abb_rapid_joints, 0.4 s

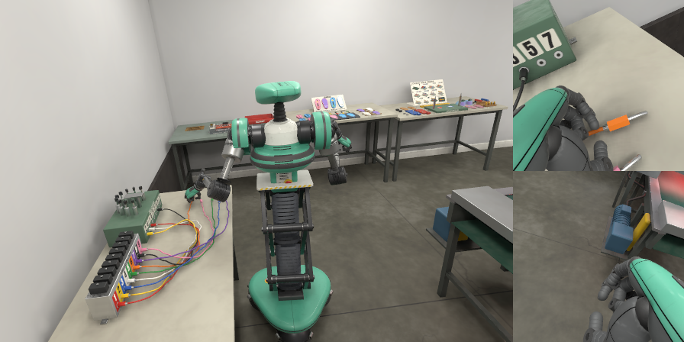R joints 3 15 15 131 -15 -114 79, 376 -407 1034, 32 9 -94, -6 -99 -12, 7, tips 18 31 106, 18 63 108, 6 43 74, -10 40 66, -22 39 60. L joints -41 19 34 113 1 -59 90, 220 572 837, 33 1 -94, 6 -100 1, 7, tips 17 -31 106, 18 -63 108, 6 -43 74, -10 -40 66, -21 -39 59. Torso joints 372. Base. Camera -1492 62 1766, 91 5 -40, 1 -100 -9
T_ROB_R: MoveAbsJ [2.8,14.6,14.8,130.7,-15.0,-114.2,78.9], vmax, fine, tool0;
T_ROB_R: g_MoveTo 7.2;
T_ROB_R: Set_thumb [17.7,30.9,105.9];
T_ROB_R: Set_index [18.0,63.1,108.0];
T_ROB_R: Set_middle [6.3,43.1,73.7];
T_ROB_R: Set_ring [-9.7,40.2,66.1];
T_ROB_R: Set_little [-21.5,38.8,59.7];
T_ROB_L: MoveAbsJ [-40.6,18.8,34.0,113.0,0.6,-59.1,90.4], vmax, fine, tool0;
T_ROB_L: g_MoveTo 7.0;
T_ROB_L: Set_thumb [17.3,-31.2,106.0];
T_ROB_L: Set_index [18.0,-63.0,107.9];
T_ROB_L: Set_middle [6.3,-43.4,74.3];
T_ROB_L: Set_ring [-9.8,-40.1,66.2];
T_ROB_L: Set_little [-21.0,-39.2,59.0];
Set_torso [371.9];
Set_base [0.0,0.0,0.0];

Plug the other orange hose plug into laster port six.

T_ROB_R: MoveAbsJ [2.8,14.6,14.7,130.7,-15.0,-114.3,79.0], vmax, fine, tool0;
T_ROB_R: g_MoveTo 7.5;
T_ROB_R: Set_thumb [17.7,30.7,106.7];
T_ROB_R: Set_index [18.0,62.9,108.0];
T_ROB_R: Set_middle [6.3,43.1,73.8];
T_ROB_R: Set_ring [-9.8,40.3,65.5];
T_ROB_R: Set_little [-21.3,38.8,59.8];
T_ROB_L: MoveAbsJ [-40.4,19.7,34.2,111.3,1.7,-57.5,89.5], vmax, fine, tool0;
T_ROB_L: Set_thumb [17.3,-31.1,106.0];
T_ROB_L: Set_index [17.6,-62.8,108.0];
T_ROB_L: Set_middle [6.3,-43.5,74.5];
T_ROB_L: Set_ring [-10.0,-39.9,65.7];
T_ROB_L: Set_little [-21.4,-39.3,58.6];
Set_base [0.0,0.1,0.0];
